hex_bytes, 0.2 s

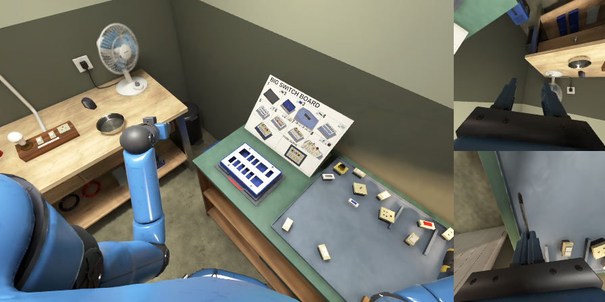R 682 747 57, 4 100 4, -67 -1 75, 5. L -243 535 503, -7 62 78, -100 0 -9, 50. Base. Camera 824, 0 80 60, 100 0 0

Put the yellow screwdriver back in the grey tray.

8037F586A800800800FFB800800800800800800767800800800
